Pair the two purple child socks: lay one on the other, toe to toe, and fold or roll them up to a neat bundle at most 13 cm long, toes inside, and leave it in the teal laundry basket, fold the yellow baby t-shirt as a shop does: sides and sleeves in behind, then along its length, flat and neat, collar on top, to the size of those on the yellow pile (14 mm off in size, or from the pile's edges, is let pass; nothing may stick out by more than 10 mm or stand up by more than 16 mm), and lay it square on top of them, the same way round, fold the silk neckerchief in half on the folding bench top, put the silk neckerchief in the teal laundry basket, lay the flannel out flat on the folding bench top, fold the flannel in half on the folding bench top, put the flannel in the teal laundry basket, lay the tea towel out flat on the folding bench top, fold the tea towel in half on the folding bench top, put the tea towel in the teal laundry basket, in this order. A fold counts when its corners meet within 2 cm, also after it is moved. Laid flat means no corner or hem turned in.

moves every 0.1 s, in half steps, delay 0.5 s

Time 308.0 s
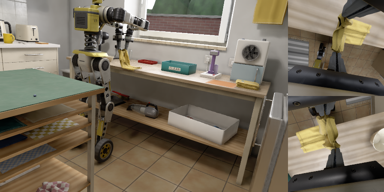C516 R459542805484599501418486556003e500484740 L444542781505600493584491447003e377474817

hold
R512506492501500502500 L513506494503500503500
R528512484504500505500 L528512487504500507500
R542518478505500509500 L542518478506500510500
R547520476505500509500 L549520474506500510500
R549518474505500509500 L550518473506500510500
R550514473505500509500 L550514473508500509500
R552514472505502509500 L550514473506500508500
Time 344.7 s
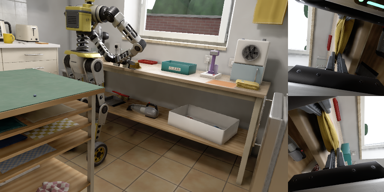C516 R485569765560520577513402516007e495522678 L461569780561520577487598484008e384516776

R506456510507500496500 L506456510506500495500
R506456510506500495500 L506458510506500495500e506476513
R506462510506500495500 L506462510506500498500
R506472508 L505472506504500499500
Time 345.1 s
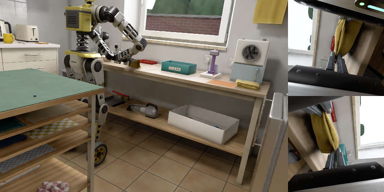C516 R486561767561515577509401512007e497520678 L463561782561516577490599488008e384512779

R504482505503500497500 L504482505503498497500
R501490502 L501490502
hold
hold
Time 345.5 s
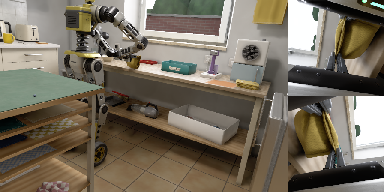C516 R487552769562510578506400508007e499518678 L464552784562510578494599492008e385508782

hold
hold
hold
hold
